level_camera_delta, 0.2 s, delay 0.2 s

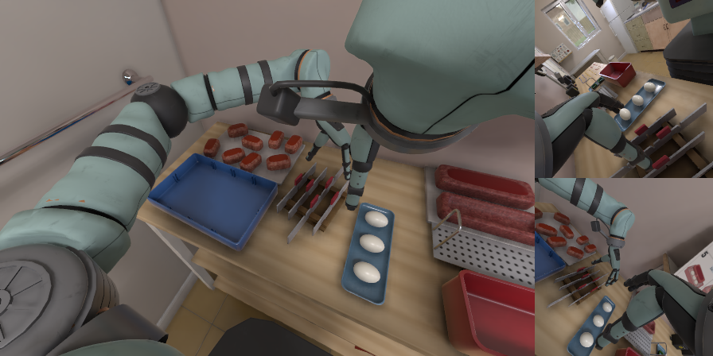R 102 189 177, 0 100 0, 43 0 90, 81, tips 13 -10 103, 18 89 104, 3 90 105. L 119 340 337, -11 98 -14, -78 1 63, 81, tips 13 10 103, 18 -89 104, 3 -89 105. Base. Head 26 41. Camera 491, -4 74 67, 100 6 0

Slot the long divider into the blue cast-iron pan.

R500500500 L500521501500500500472t500482501i500519501m500518500 B500500500
